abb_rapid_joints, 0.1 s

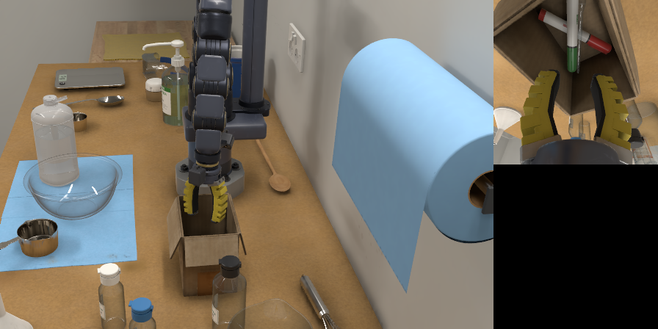R joints 7 9 -2 33 4 6 26, 328 -44 145, 6 -5 -100, 57 82 -1, 34. Camera 1265 -137 748, -87 15 -48, 16 99 3
MoveAbsJ [6.5,8.9,-2.1,32.7,3.9,6.4,26.2], vmax, fine, tool0;
g_MoveTo 34.1;

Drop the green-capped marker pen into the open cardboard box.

MoveAbsJ [6.6,6.9,-2.3,32.0,4.0,9.1,26.1], vmax, fine, tool0;
g_MoveTo 61.3;
